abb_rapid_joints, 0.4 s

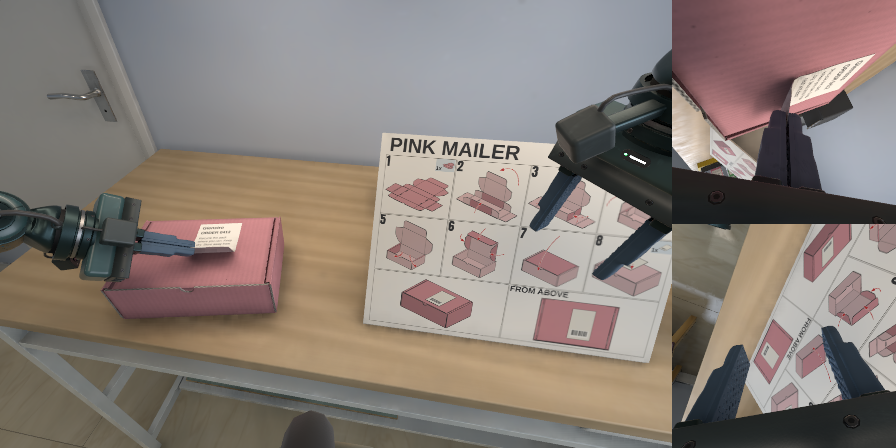R joints 148 66 -120 129 -64 92 -57, 326 -262 241, 11 0 -99, 90 42 10, 60. L joints 75 73 -84 109 -59 39 91, 483 207 110, 35 -73 -58, 85 -2 53, 0. Torso joints 379. Base. Head -4 40. Camera 114 -6 456, 76 -5 -64, -7 -100 0
T_ROB_R: MoveAbsJ [147.8,66.5,-120.0,129.1,-63.9,92.4,-57.0], vmax, fine, tool0;
T_ROB_R: g_MoveTo 60.2;
T_ROB_L: MoveAbsJ [75.4,72.6,-84.3,108.6,-59.0,39.3,90.5], vmax, fine, tool0;
T_ROB_L: g_MoveTo 0.2;
Set_torso [378.9];
Set_base [0.0,0.0,0.0];
Set_head [-4.1,40.1];

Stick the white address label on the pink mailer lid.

T_ROB_L: MoveAbsJ [75.1,73.7,-84.4,110.2,-59.3,38.8,90.8], vmax, fine, tool0;
T_ROB_L: g_MoveTo 14.2;
Set_base [0.0,0.1,0.0];
